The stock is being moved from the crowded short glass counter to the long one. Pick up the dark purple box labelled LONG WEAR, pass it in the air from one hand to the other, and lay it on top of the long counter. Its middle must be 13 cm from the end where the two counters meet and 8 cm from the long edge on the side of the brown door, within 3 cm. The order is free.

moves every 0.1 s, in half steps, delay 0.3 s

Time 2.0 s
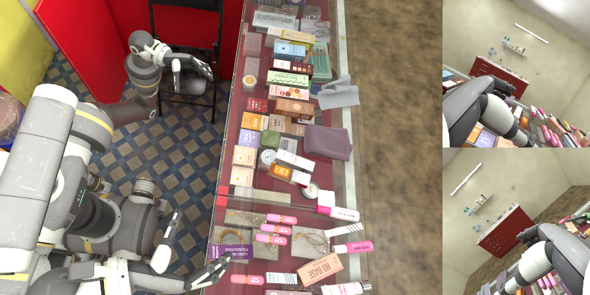C567 R493610261560517578576516437081t513490603i518589604m503590605r489590602l476588586e443652184 L484658369538525411408519466081t513510603i518411604m503411605r489410602l476412586e430730392

hold
R500510500498504502500t500503501i500497501m500496500r500496500l500497501 L505500495502502502500t500497501i500503501m500504500r500504500l500503501
R502524502495510507500t500507501i500493501m500493500r500493500l500495503 L516502489509506503500t500493501i500507501m500507500r500507500l500505503
R503542504492516511500t500510501i500490501m500490500r500490500l500493504 L527504481515510504500t500490501i500510501m500510500r500510500l500507504
R505558503488522516500t500511500i500489500m500489500r500489500l500494503 L538504474519512505500t500494501m500501500r500506500l500504502
R505568503487526520500t500506501i500498500m500499500r500495500 L544504469521514507500t500487501i500505501m500503500r500505500l500504502
R505572503485526521500t501521500i500490501m500495500r500495500l501495502e506476513 L543504467521514507500t500500499i500500499r500501500l500499500
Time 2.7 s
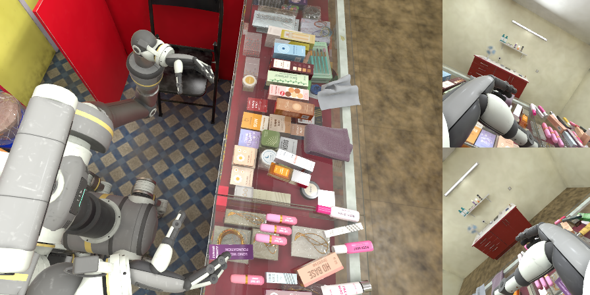C567 R493613261563521574573517433078t513494604i518584606m503585605r490585602l476585588e443652184 L486658367535529411407519470077t513506604i518416606m503415605r489415602l476415588e431728393

R505574505485526521500t500501500i500499500m500498500r500499500l501500500e497464509 L544506469521514507500t500498500i500503500m500505500r500504500l500502501
R503574504485526521500t500506500i500496500m500497500r500498500l500498501e496458511 L544504469523516506500t500501499m500505500r500503500l500503501
R503578504487526520500t501520496i500487499m500490499e499458516 L543504467521516507500t500485500i500507501m500505500
R505580505487526518500t500496499i500501499m500498500e504460522 L543504467521514507500t501469496i500514500m500508499
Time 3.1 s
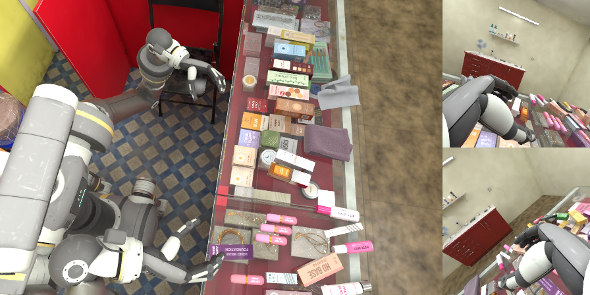C567 R494628261571537559557519420055t513509606i518574606m503578605r490576602l477578591e445649187 L494659360524544413403518483064t513497605i518422606m503419605r490421602l476419589e434721399

R505582505485526521500e506456527 L543506467521514507500t500497500i500501500m500501500
R505582505485526521500e508452535 L544506469521514507500t500512500i500495499
R505586503487526520500m500502500e509452541 L544506469521514507500
R505588503487526520500e512452547 L543504467523514506500
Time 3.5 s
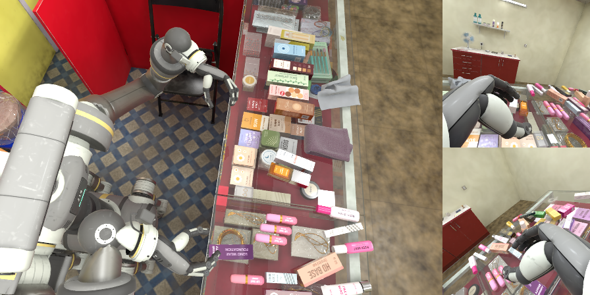C567 R495646262575553540537517409041t513516604i518569605m503572605r490575602l477577591e445640190 L503661354511559420401515497038t513480604i518432606m503427605r490423602l477422590e440710405

R505590503485526521500e518454560 L543506467523514506500m500499500
R505592505485526521500e523460567 L543506467521514507500
R505588505487524518500e522464573 L542506469519514507500
R505580503488522516500e521472569 L538504470519512505500
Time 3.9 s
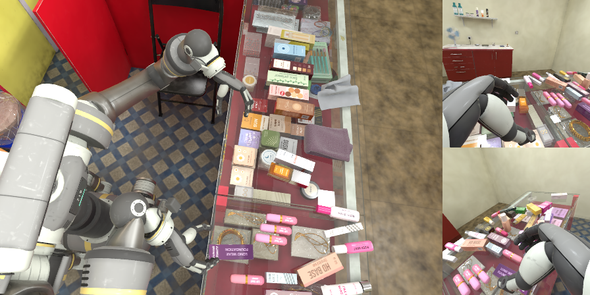C567 R496665262572567520517511402058t513505604i518575605m503574605r490575602l476577591e447630199 L512663347499572430401509510060t513497605i518424605m503424605r490423602l477422590e448699406

R502564502492518513500e515478558 L528502475515510504500
R502550502494512511500e517496542 L521502482511508502500
R502530502495508507500e514504522 L513500490506504501500
Re507504507
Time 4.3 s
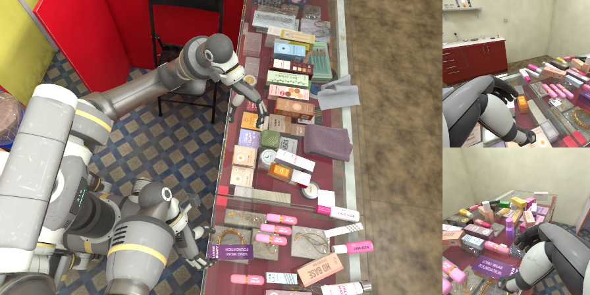C567 R497683262565576501498503400058t513504604i518575605m503575605r490575602l476577591e452622214 L520664341489581442402502521061t513498605i518424605m503424605r490423602l477422590e460692400

L500500498502500500500
L500500500
R500500500
R506510497500498500500
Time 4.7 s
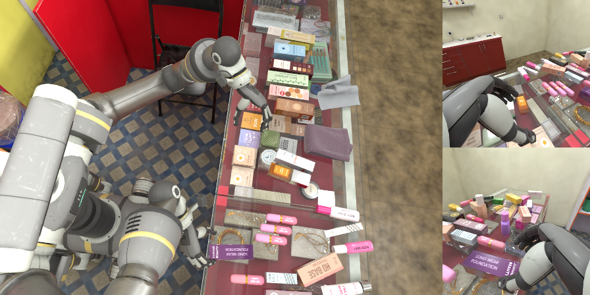C567 R497689262562579496494500400058t513504604i518575605m503575605r490575602l476577591e454622220 L523664339487583446403500523061t513498605i518424605m503424605r490423602l477422590e464689397

R517522491500494500500
R522538488500492500500
R522552488500492500500
R517556491500494500500
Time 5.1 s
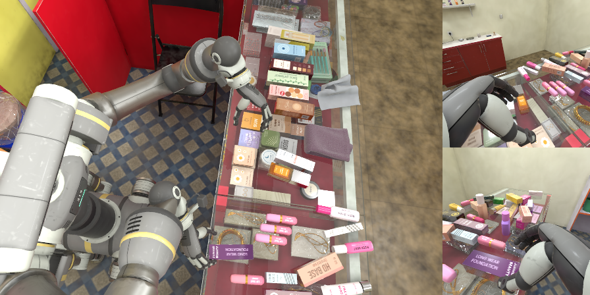C567 R498690262562579496495500400058t513504604i518575605m503575605r490575602l476577591e454623220 L523664339487583446403500524061t513498605i518424605m503424605r490423602l477422590e464689396

R512548496
R506536499
R502526500
R500514500
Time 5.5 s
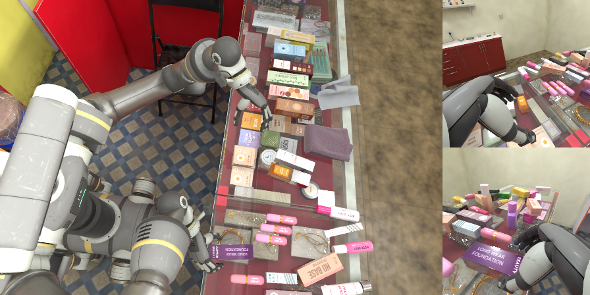C567 R502700259562579499499500400058t513504604i518575605m503575605r490575602l476577591e458629219 L523664339487583446403500523061t513498605i518424605m503424605r490423602l477422590e464689397

R500506500
hold
hold
Rt500502500i500498500
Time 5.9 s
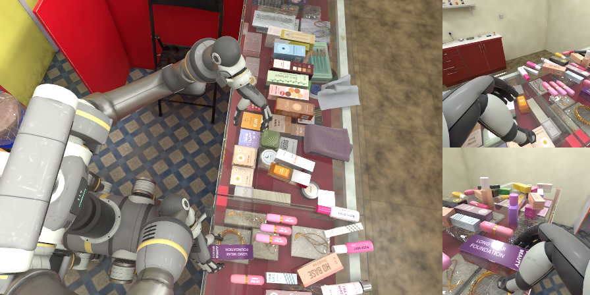C567 R503705259562579500500500400058t513504604i518575605m503575605r490575602l476577591e460632219 L523664339487583446403500523061t513498605i518424605m503424605r490423602l477422590e464689397

Rt500505500i500495500m500496500r500496500l500496501
Rt500506500i500493500m500495500r500495500l500495501
Rt500506500i500494500m500495500r500495500l500495500
Rt500505500i500494500m500495500r500495500l500496500
Rt500504500i500495500m500495500r500495500l500496500
Rt500504500i500496500m500495500r500495500l500495500
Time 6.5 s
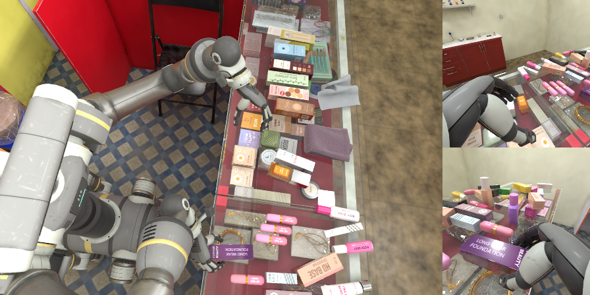C567 R503705259562579500500500400049t513509604i518569605m503571605r490572602l477573592e460632219 L523664339487583446403500523061t513498605i518424605m503424605r490423602l477422590e464689397

Rt500504500i500495500m500495500r500495500
Ri500501500m500495500r500495500l500496500
Rt500499500m500495500r500495500l500495500
Rt500509499i500496500m500498499r500495500l500495500
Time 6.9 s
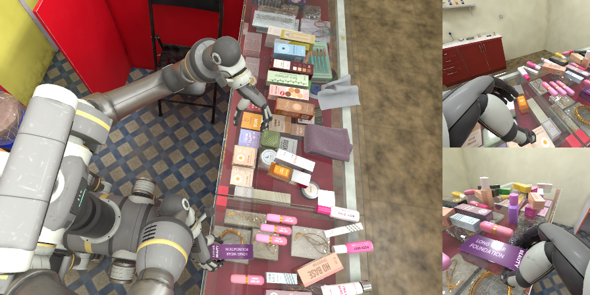C567 R503705259562579500500500400039t513513604i518564605m503565605r490566602l477567592e460632219 L523664339487583446403500523061t513498605i518424605m503424605r490423602l477422590e464689397

Rt502527493i500486498m500494498r500497499
Rt504542484i499478495m500491497r500495499
R502484502t504542482i499478494m500489497r500494498
R503460506t504542481i499476492m501487496l501497500e486472500
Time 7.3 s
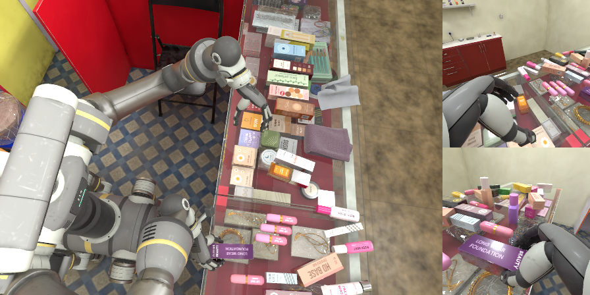C567 R503705259562579500500500400037t513513604i518563605m503563605r490562603l476562592e460632219 L523664339487583446403500523061t513498605i518424605m503424605r490423602l477422590e464689397

R506444513500490500500i500474492m501486496
R510442523500476500500t502540482r501494499
R512452524500466500500t501540481l500498500
R512466526500462500500
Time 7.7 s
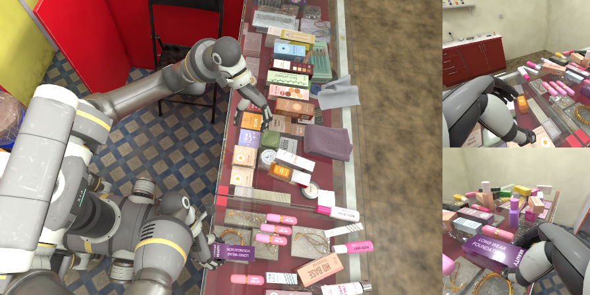C567 R503700260562579500500500400033t515517604i517563605m503562605r489561602l477560592e459630219 L523664339487583446403500523061t513498605i518424605m503424605r490423602l477422590e464689397

R515474528500460500500
R515478532502460500500
R516482536502462500500t500541481l500497500
R519486540500462500500e492496491
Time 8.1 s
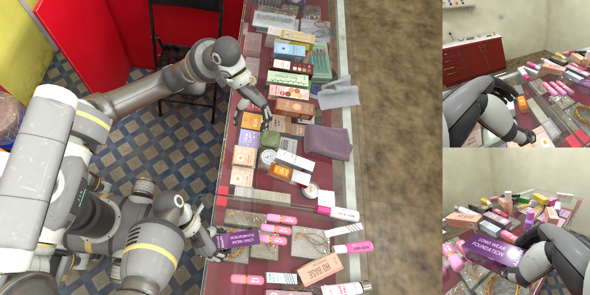C567 R506691266559579515525500403033t515517604i517563605m503562605r489561602l477559592e454624216 L523664339487583446403500523061t513498605i518424605m503424605r490423602l477422590e464689397

R521488541500460498500e494500491
R519488544500460498500e497502492
R519492545500460500500
R522494549500462500500
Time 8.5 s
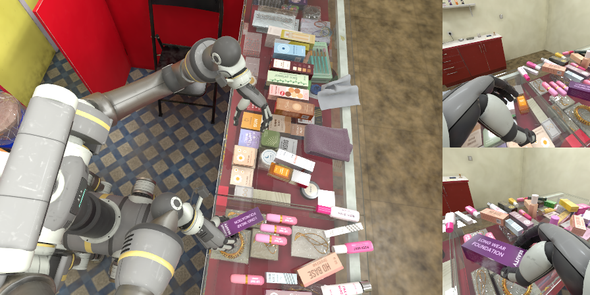C567 R509687275552579532552500414033t515517604i517563605m503562605r489561602l476559592e452624213 L523664339487583446403500523061t513498605i518424605m503424605r490423602l477422590e464689397

R520498551500462500500 L501508496498500500500
R521498553502460500500 L506518487
R521498555502460500500t499541481l501497499 L508532474498500500500
R521500555500462500500e515510516 L508546462496500501500
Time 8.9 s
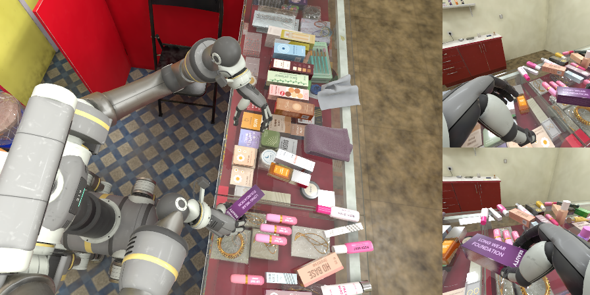C567 R513686285541579545574500433033t515517604i517563605m503562605r489561602l476559592e452625212 L523664339487583446403500523061t513498605i518424605m503424605r490423602l477422590e463689397

R519500556500464500500e515510516 L505556457
R518500552502466500500e515512516 L503560457496500501500
R515500542502470500500 L499554458
R509502531500478500500 L496550462
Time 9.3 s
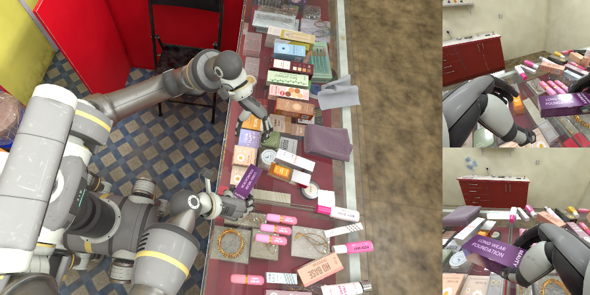C567 R517686298527579555590500457033t514517604i517562605m503562605r489561602l477559592e455628213 L524672333487582444403500524061t513498605i518424605m503424605r490423602l477422590e463694395

R507500521500486500500 L497540470
L497530480
L496516488
hold
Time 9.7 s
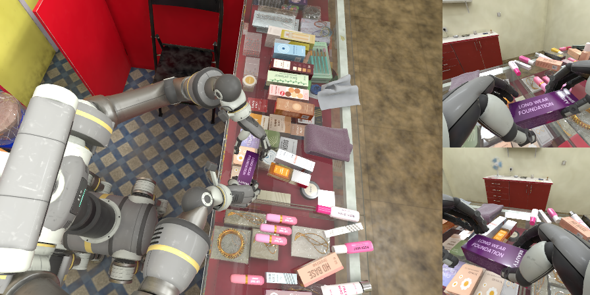C567 R520686306515579559597500475033t514517604i517562605m503562605r489561602l477559592e458630217 L524684324486581443403500524061t513498605i518424605m503424605r490423602l477422590e462701393

hold
Rt499541481l500498500
hold
L502500500500500502500t500499500i500503500m500502500r500502500l500506501
L504500497501504504500t500496500i500506500m500505500r500505500l500509501
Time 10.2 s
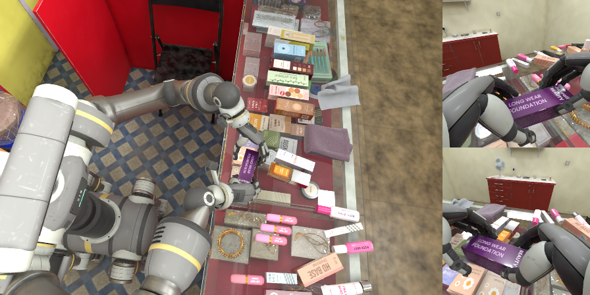C567 R520686307514579560597500477033t514517604i517562605m503562605r489561602l477559592e458630217 L524687322487581443403500524061t513498605i518424605m503424605r490423602l477422590e461704392

L506502497503506506500r500505500
L506502497503506504500t500496500i500506500m500505500r500505500l500506500
L506502497503504504500t500496500i500505500m500505500r500505500l500506500
Li500505500m500505500r500505500l500506500
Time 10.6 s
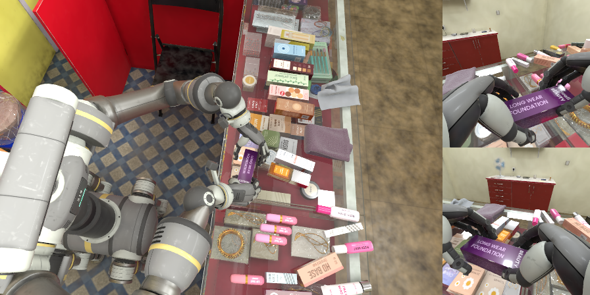C567 R520686307514579560597500477033t512516604i517562605m503562605r489561602l476560592e458630217 L524687322485581443403499524058t513497605i518427605m503426605r490425602l477427591e462703391

Lt500496500i500505500m500505500r500505500l500506500
Lt500496500i500505500m500505500r500505500l500506500
Lt500496500i500505500m500505500r500505500l500506500
Lt500495500i500505500m500505500r500505500l500505500
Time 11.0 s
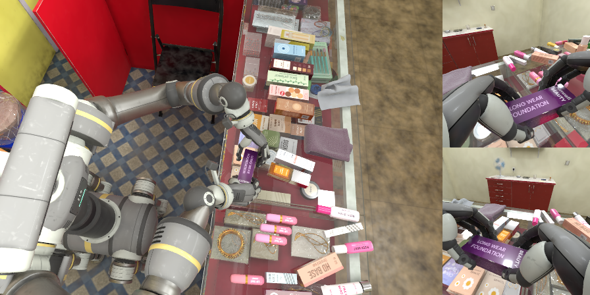C567 R520686307514579560597500477033t512516604i517562605m503562605r489561602l476560592e458630217 L525687322481582445404496528047t513492605i518433605m503432605r490432602l477435591e463702390

Lt500495500i500504500m500505500r500505500l500505500
Lt499500500i500499500m500505500r500505500l500499500
L500500500500502500500t500497500i500501500m500501500r500506500l501500500
Lt501479496i500510498m500504499r500502499
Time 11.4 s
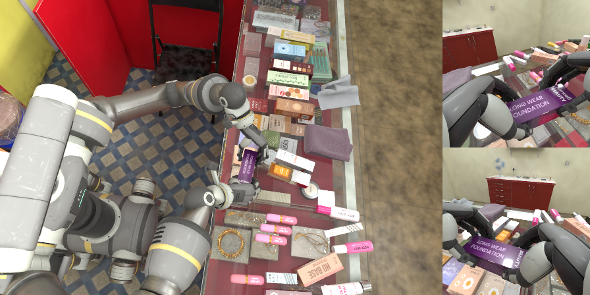C567 R520686307514579560597500477033t512516604i517562605m503562605r489561602l476560592e458630217 L525687322481582445404496527038t513489605i518439605m504438605r490437602l477442592e463702390

L500498500500500500500t503463488i499518495m500508497r500504499l501502500
Rt500532489i500483495m501491497r501496499l500498500 Lt504455481i499522493m500511496r500506498l500502500
Rt500510498i500495499m500497499r500499500l500499500 Li499522492
Rt500499500i500501500m500501500r500501500l500501500 L500500500t505456480i500524491m501514495l501503500
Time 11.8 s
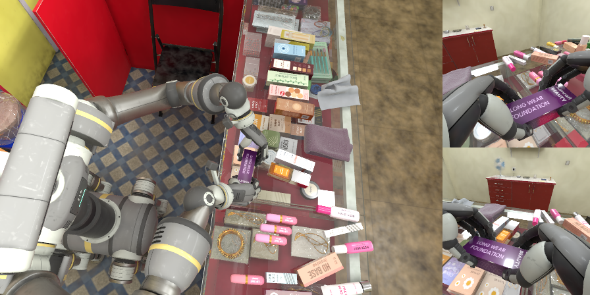C567 R520686307514579560597500477033t512516604i517561605m503562605r489561602l477561592e458630217 L525687322480582446404496528036t513488605i518440605m504440606r489441603l477442592e464702390

R498500498 Lt505457481i500525491
R498498498t499499500m500501500r500501500l500501500 Ll501503500
Ri500501500r500501500l500501500 Lm500514495r501507498
R497494496t499497500i500503500m500503500r500504500l500504500 L501500504500498500500
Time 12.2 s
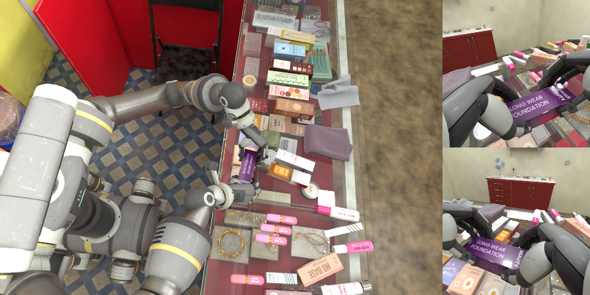C567 R520686307514579560597500476037t512514604i518563605m503563605r489562602l477561592e458630217 L525687322481582446404496528033t513486605i518440605m504440605r489440602l476444592e464702390

R496486488t500494500i500507500m500507500r500507500l500507500 L499502518500492500500
R494474477t501493500i500510500m500511500r500509500l500509500 L498504535502486500500
R490462461t501492500i500510500m500512500r500510500l501508500 L494508550502480498500
R487454445m500507500l501505500 L493514556504474497500t502457480r500506499l501500500
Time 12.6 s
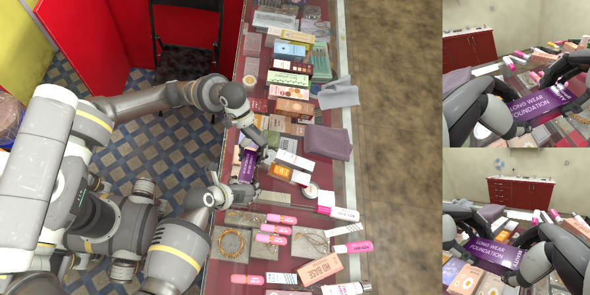C567 R520685306514579560597500477041t511512604i518566606m503565605r489565602l477564592e458630217 L525687322481582445404496527033t514486605i518440605m504440605r490440602l476446592e463702390

R484454436i500502500m500502500r500503500e451474447 L494522552504470497500
R483456434t500499500i500499500m500498500l500501500 L495526543504468497500
R484464438r500499500l499502499 L495530533502468498500
R487470443l499502499 L496534525502468498500
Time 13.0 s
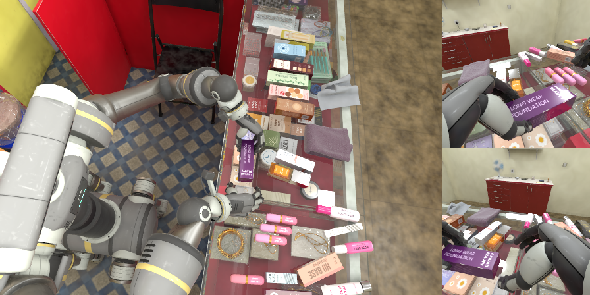C567 R518677297515579560597500476060t512504604i518576606m503577605r489576602l477574592e452627209 L524690333491583445401497511033t515485605i518440605m504440605r490440602l477446592e457703397

R491478455 L496536515504470497500
R493484469 L497534509504474497500
R495492485l500501500 L499538506502482498500
L499540504t501457481r501507498l502501500
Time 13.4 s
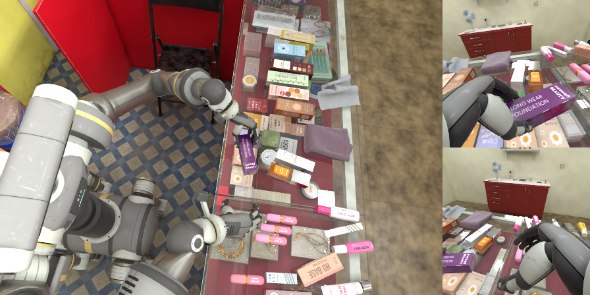C567 R514670284515579560597500476059t512504604i518575606m503575606r489575602l477575591e442624199 L524697339506584446401499487033t515485605i518440605m504440605r489440602l477446592e448704403

L498530502500496500500
Rl500499500 L500516500
L500506498
hold
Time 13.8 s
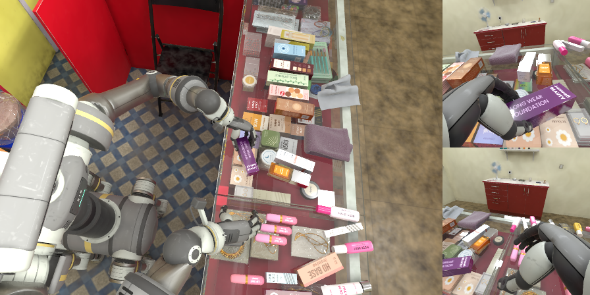C567 R514668281514579560597500477059t512504604i518575606m503575606r489575602l477577591e439624195 L523705341513584448403500477033t514485605i518440605m504440605r490440602l477446592e444708404

Rl500499501
hold
Lt499468490i499518495m500510497r500504499
Rl500501500 Lt499490498i500506499m500503499r500501500l501500500
L500500500t500501500i500499500m500499500r500499500l500499500
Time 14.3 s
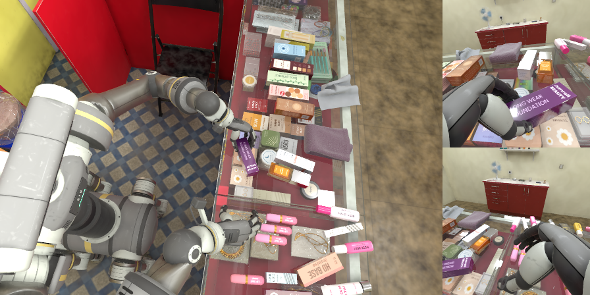C567 R514668281514579560597500477059t512504604i518575606m503575606r489575602l477576591e439624195 L523706341513584448403500476033t514485605i518440605m504440605r490440602l477446592e443708404

hold
Li500499500m500499500r500499500l500498500
L500498502t500499500r500499500l500498500
L499494504t500502500i500497500m500497500r500496500l500496500
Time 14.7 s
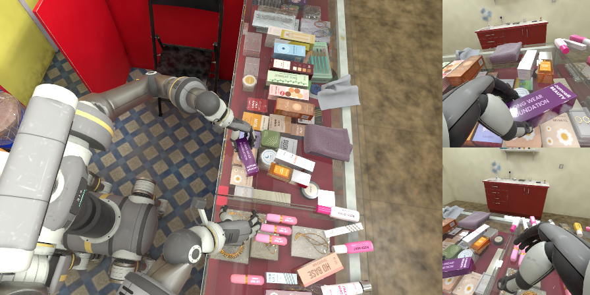C567 R514668281514579560597500477059t512504604i518575606m503575606r489575602l477576591e439624195 L523706341513584448403500476036t514487605i518439606m503439606r490439602l477446592e443708404

L498480512t499505499i500493499m500493499r500493500l501490500
L495460521t498507499i500490499m500490499r500491500l501485500
L491438532i500490500m500490500r500490500l500484500
L490426536t499505500i500492500m500492500r500492500l500488499
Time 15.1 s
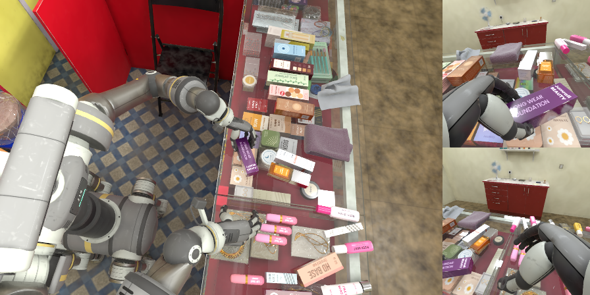C567 R514668281514579560597500477059t512504604i518575606m503575606r489575602l477576591e439624195 L523705341513584448403500476040t515489605i518436606m503436606r490437602l476443592e443708404

L492422536i499497500m500496500
L493428532t500501501m500499500r500498500
L494442523
L497458517
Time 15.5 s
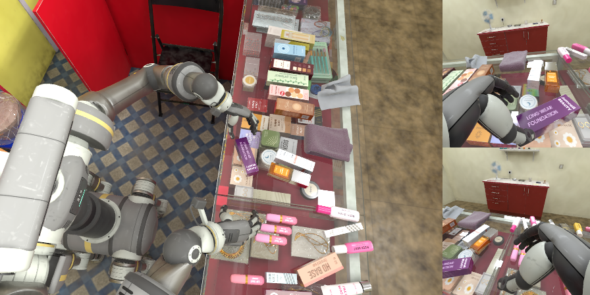C567 R514668281514579560597500477059t512504604i518575606m503575606r489575602l477576591e439624195 L522691348513584448403500476058t513496604i518425605m503425605r490426602l476425592e443702408

L497478509
hold
hold
hold
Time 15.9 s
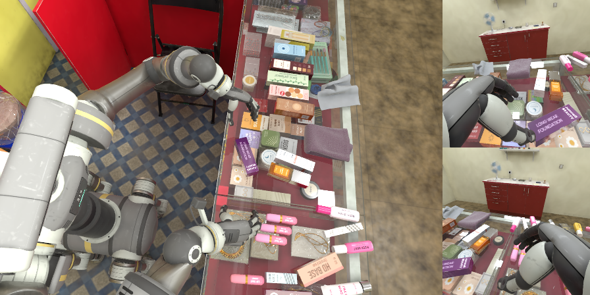C567 R514668281514579560597500476059t512504604i518575606m503575606r489575602l477576591e439624195 L520680353513584448403500476059t513497605i517425605m503425605r490425602l477424591e445695409

hold
hold
hold
hold
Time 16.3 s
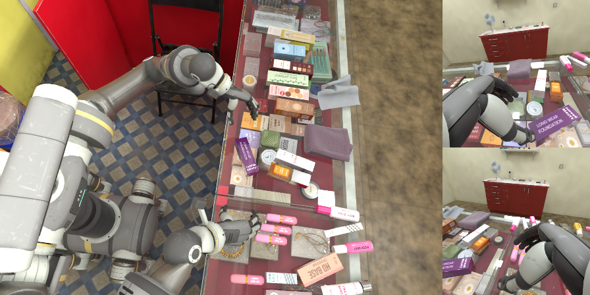C567 R514668281514579560597500477059t512504604i518575606m503575606r489575602l477576591e439624195 L520680353513584448403500476059t513496605i517425605m503425605r490425602l477424591e445695410

hold
hold
hold
hold
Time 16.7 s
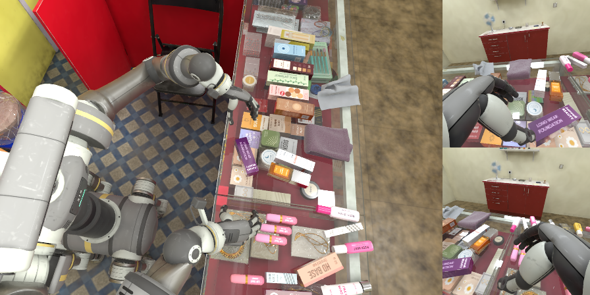C567 R514668281514579560597500477059t512504604i518575606m503575606r489575602l477576591e439624195 L520680353513584448403500476059t513496605i517425605m503425605r490425602l477424591e445695410

done
